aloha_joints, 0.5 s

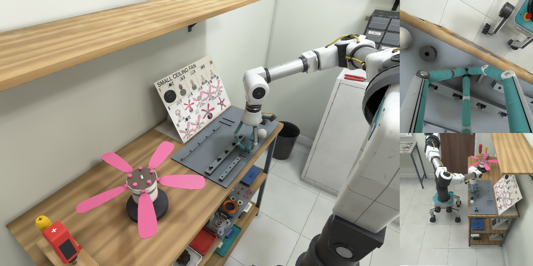R joints 69 68 -90 107 -105 72 135, 418 -301 826, 1 1 -100, 6 100 1, 9, tips 0 -9 199, 10 5 198, -11 6 199. Torso joints 408. Base. Camera 95 470 1544, 47 -63 -61, -80 -60 0
[1.198, 1.190, -1.573, 1.874, -1.831, 1.264, 2.358, 0.05, 0.000, -0.009, 0.199, 0.010, 0.005, 0.198, -0.011, 0.006, 0.199, 0.408, 0.000, 0.000, 0.000]

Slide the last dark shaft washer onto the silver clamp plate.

[1.223, 1.201, -1.557, 1.900, -1.811, 1.301, 2.364, 0.00, 0.000, -0.005, 0.197, 0.004, 0.002, 0.196, -0.004, 0.002, 0.197, 0.408, 0.000, 0.000, 0.000]
